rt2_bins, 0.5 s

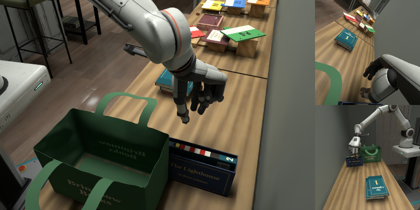R 714 44 175, 7 -9 -99, 48 88 -5, 37, tips 21 37 177, 34 96 178, 9 95 178, -14 56 93, -31 56 85. Base. Camera 728 -477 631, -16 75 -65, 98 21 0

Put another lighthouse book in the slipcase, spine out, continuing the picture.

0 96 212 121 129 106 59 185 128 128 128 128 128 128 128 128 128 128 128 128 128 128 128 128 128 128
